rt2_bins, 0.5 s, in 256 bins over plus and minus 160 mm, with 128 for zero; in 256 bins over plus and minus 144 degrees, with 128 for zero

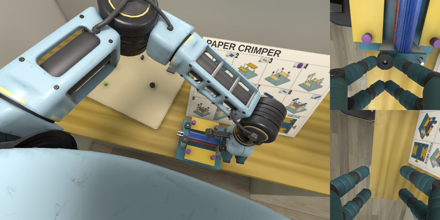R 323 -343 305, 0 0 -100, 97 24 0, 40, tips 19 -28 131, 19 28 131, -19 28 131, -19 -28 132. L 291 -134 98, 1 -8 -100, 99 14 0, 17, tips 18 17 130, 19 -17 131, -19 -6 127, -19 6 127. Base. Head 19 63. Camera 113 18 602, 43 15 -89, 33 -94 0

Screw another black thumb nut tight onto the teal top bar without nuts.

0 128 128 128 128 128 128 165 128 128 128 128 128 128 128 128 128 128 128 128 116 137 128 128 128 73 250 128 127 128 128 129 128 128 128 128 128 128 128 128 128 128 128 128
